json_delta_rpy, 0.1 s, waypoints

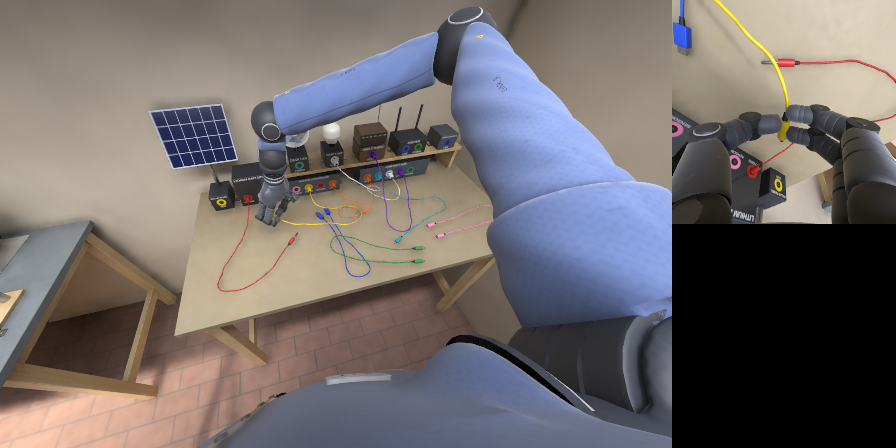R 719 44 961, 8 15 -98, -72 69 5, 4, tips 0 -14 159, 15 11 159, -15 14 161. Base. Head -15 49. Camera 133 -25 1561, 63 -17 -76, -26 -97 0

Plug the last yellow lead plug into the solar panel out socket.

{"arm": {"position": {"x": 18.4, "y": 89.2, "z": 0.7}, "rotation": {"roll": -0.2, "pitch": -0.4, "yaw": -16.2}, "grip": 0.00, "thumb": {"thumb_x": 0.0, "thumb_y": 17.0, "thumb_z": -11.0}, "index": {"index_x": 0.0, "index_y": -12.5, "index_z": -7.0}, "middle": {"middle_x": 0.0, "middle_y": -16.0, "middle_z": -9.0}}, "head": {"pan": 0.5, "tilt": 0.0}}
